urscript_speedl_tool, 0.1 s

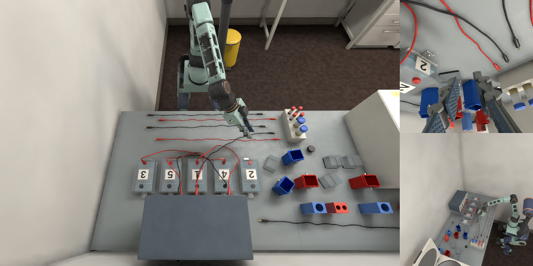R 230 760 374, 57 79 -25, 37 3 93, 27. Base. Camera 889, 0 90 44, 100 0 0

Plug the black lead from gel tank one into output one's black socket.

speedl(in_tool([-0.124, 0.185, 0.164, -0.33, 0.09, -0.47]), a=5)
rq_move(205)
set_base([0.000, 0.000, 0.00])
